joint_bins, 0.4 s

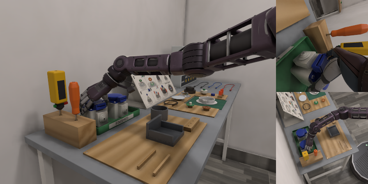R joints 58 55 -53 52 96 -48 -92, 619 -438 68, 45 -35 -82, 50 86 -10, 81, tips 14 -15 101, 17 92 103, 4 95 103, -11 95 100, -24 92 82. Torso joints 645. Base. Camera 268 138 283, 28 -93 -23, -96 -29 0

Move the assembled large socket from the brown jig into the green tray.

130 159 126 188 112 122 189 255 128 128 128 128 128 128 128 128 128 128 128 128 128 128 128 128 128 128 128
